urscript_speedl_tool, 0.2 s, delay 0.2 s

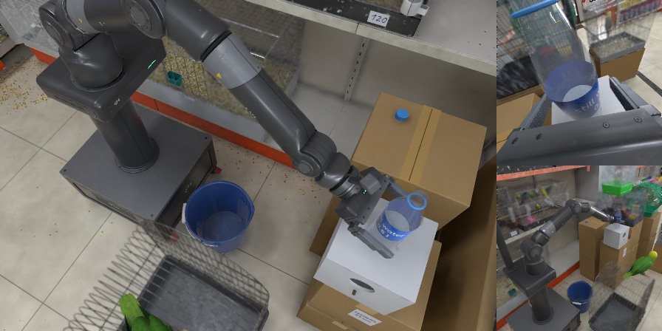R 281 655 234, 75 37 -54, -59 1 -81, 110. Camera 1579, -2 86 50, 100 2 0

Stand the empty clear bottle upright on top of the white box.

speedl(in_tool([-0.010, -0.001, -0.085, 0.00, 0.00, 0.00]), a=5)
rq_move(0)
